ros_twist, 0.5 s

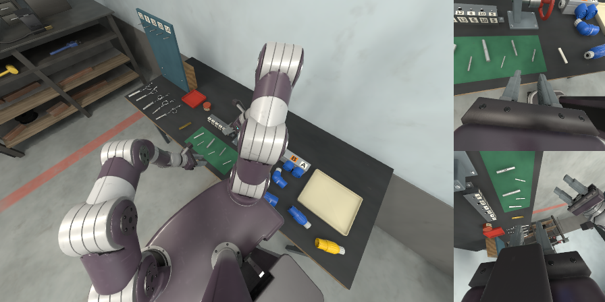R 346 -344 1062, 52 38 -77, -35 91 21, 28. L 353 -171 924, -16 -68 -71, -98 17 6, 36. Camera -8 -45 1685, 37 -31 -88, -64 -77 0

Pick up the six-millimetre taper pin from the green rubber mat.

right_twist: {linear: {x: 0.030, y: 0.003, z: -0.090}, angular: {x: -0.09, y: -0.23, z: 0.56}}
right_gripper: {position: 0.028}
left_twist: {linear: {x: -0.066, y: -0.146, z: -0.130}, angular: {x: -0.26, y: -0.03, z: -0.12}}
left_gripper: {position: 0.036}
